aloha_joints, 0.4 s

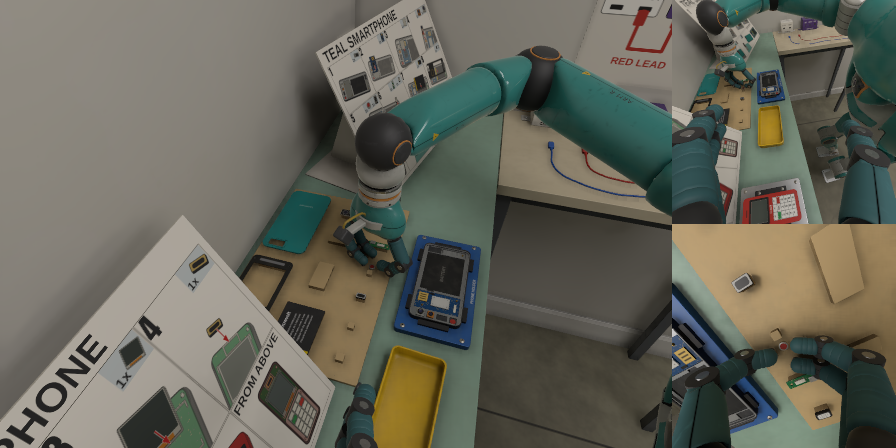R joints 109 75 -71 106 -85 89 -97, 516 -224 9, 0 0 -100, 90 -44 0, 12, tips 0 -15 129, 12 14 130, -12 14 130. L joints 70 65 4 120 -53 84 -123, 387 122 217, -12 -85 -51, -97 20 -11, 126, tips 0 75 145, 12 -74 147, -12 -74 147. Torso joints 336. Camera 430 236 536, 23 -69 -68, -95 -30 -2
[1.222, 1.134, 0.077, 2.099, -0.929, 1.474, -2.143, 1.00, 0.000, 0.075, 0.145, 0.012, -0.074, 0.147, -0.012, -0.074, 0.147, 1.899, 1.301, -1.232, 1.858, -1.477, 1.554, -1.685, 0.10, 0.000, -0.015, 0.129, 0.012, 0.014, 0.130, -0.012, 0.014, 0.130, 0.336]

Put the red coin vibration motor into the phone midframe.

[1.222, 1.133, 0.077, 2.099, -0.929, 1.474, -2.143, 1.00, 0.000, 0.075, 0.145, 0.012, -0.074, 0.147, -0.012, -0.074, 0.147, 1.890, 1.298, -1.235, 1.859, -1.485, 1.544, -1.684, 0.09, 0.000, -0.013, 0.129, 0.012, 0.012, 0.130, -0.012, 0.013, 0.130, 0.336]
